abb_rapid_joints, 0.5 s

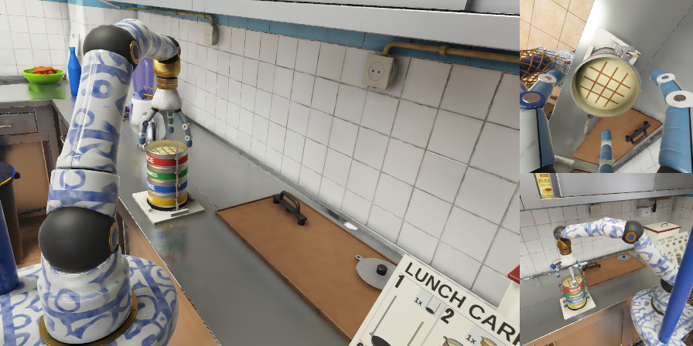R joints -59 34 -11 67 6 80 50, 390 431 236, 0 0 -100, 100 -1 0, 137, tips 0 -76 147, 67 38 147, -66 38 147. Torso joints 592. Base. Camera -12 -524 600, 57 71 -41, 80 -59 10
MoveAbsJ [-58.8,34.3,-10.8,66.5,6.3,79.9,49.6], vmax, fine, tool0;
g_MoveTo 136.8;
Set_thumb [0.0,-76.2,146.8];
Set_index [66.7,38.0,146.9];
Set_middle [-65.9,38.3,146.9];
Set_torso [591.8];
Set_base [0.0,0.0,0.0];

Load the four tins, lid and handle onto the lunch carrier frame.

MoveAbsJ [-51.3,26.7,-12.5,69.2,4.4,83.8,40.5], vmax, fine, tool0;
g_MoveTo 101.5;
Set_thumb [0.0,-61.2,146.9];
Set_index [48.8,27.5,147.0];
Set_middle [-48.1,27.0,147.0];
Set_base [0.3,0.1,0.0];
